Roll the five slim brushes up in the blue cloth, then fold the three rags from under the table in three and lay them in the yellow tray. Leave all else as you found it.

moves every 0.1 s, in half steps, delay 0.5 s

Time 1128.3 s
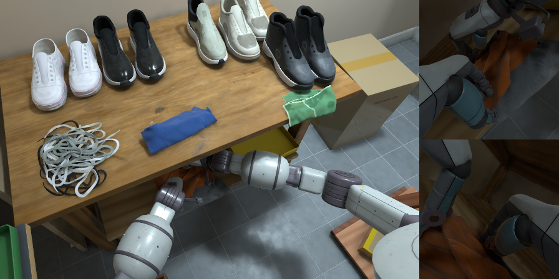C556 R467773404454587520421450535000t521558651i531567655m506563654e620728350 L472772360501599490514490402028t521467653i529418655m506418654e440697231

hold
L503502495i501499500
L503502491
L507502488
L508502485
L510502484
L508502485
L505502490i499501499
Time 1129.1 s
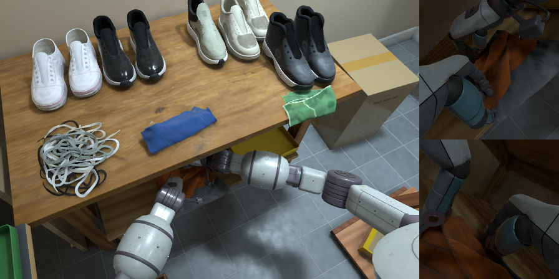C556 R467773404454587520421450535000t521558651i531567655m506563654e620728350 L472772360501599490514490402028t521467653i530418655m506418654e440697231

hold
Li499502499
Li500501500
hold
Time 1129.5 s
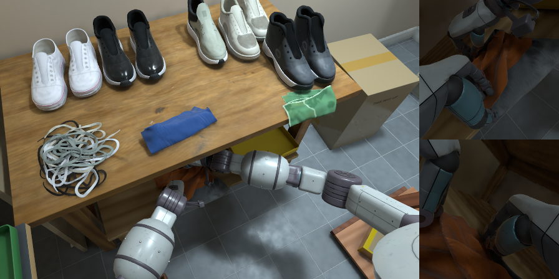C556 R467773404454587520421450535000t521558651i531567655m506563654e620728350 L473772356501599490515490402029t521467653i530417655m506418654e439697228

L500502500i500501501
L503502495
L505502490
L506502486
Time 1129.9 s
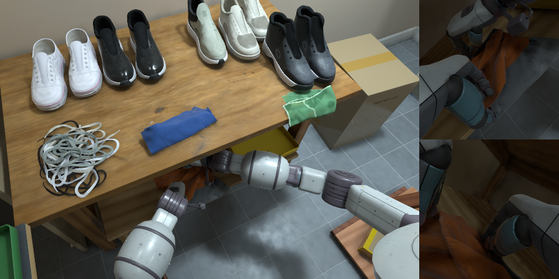C556 R467773404454587520421450535000t521558651i531567655m506563654e620728350 L474773355501599490515490402028t521467653i530418654m506418654e439697227

L506502486
L509502487i501500500
L507502489
L504504493
hold
Li500501499
